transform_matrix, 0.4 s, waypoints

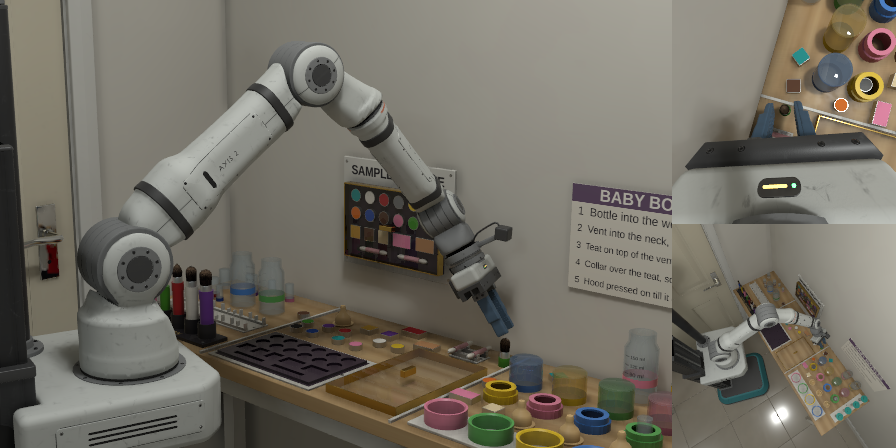R 709 -71 73, 31 -42 -85, -80 -60 0, 28. Base. Camera -371 -1378 613, 48 85 -21, 87 -50 0
matrix: 0.511 -0.800 0.313 0.709 -0.680 -0.600 -0.423 -0.071 0.526 0.003 -0.850 0.073; gripper: 0.028
base: 0.000 0.000 0.000

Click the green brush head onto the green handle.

matrix: 0.511 -0.800 0.314 0.709 -0.679 -0.600 -0.423 -0.070 0.526 0.003 -0.850 0.018
